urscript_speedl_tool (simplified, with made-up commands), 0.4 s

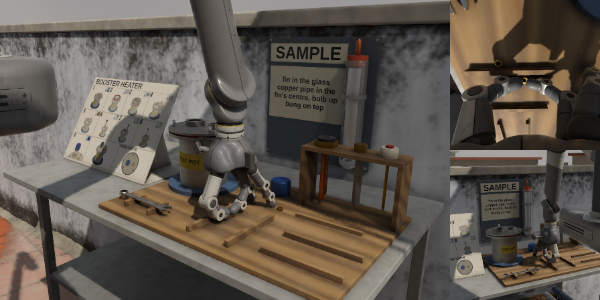R 10 365 819, 0 100 0, 69 0 73, 5, tips 0 -17 158, 30 113 166, 0 12 160, -30 113 166. Base. Camera 385, 0 26 97, 100 0 0

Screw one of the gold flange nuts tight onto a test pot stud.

speedl(in_tool([0.063, 0.035, -0.182, 0.01, 0.00, 0.38]), a=5)
rq_move(255)
set_thumb([0.000, 0.005, -0.002])
set_index([0.000, -0.025, 0.012])
set_middle([0.000, -0.008, -0.007])
set_ring([0.000, -0.025, 0.012])
set_base([0.000, 0.000, 0.000])
